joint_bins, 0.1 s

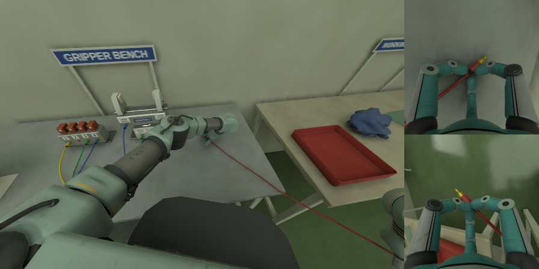R joints 74 95 -100 135 107 -130 28, 188 -550 97, -26 -51 -82, 38 73 -57, 2, tips 0 -8 130, 9 2 134, -9 2 135. L joints 75 -6 -106 44 88 -101 -31, 645 74 8, 31 48 -82, 44 69 57, 17, tips 0 16 133, 14 -8 133, -15 -8 133. Torso joints 395. Base. Camera 104 9 610, 68 11 -73, 15 -99 0

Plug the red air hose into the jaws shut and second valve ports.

128 128 128 128 128 128 128 0 128 128 128 128 128 128 128 128 128 128 128 128 128 128 128 128 22 128 128 128 127 128 128 129 128 128 128 128 128 128
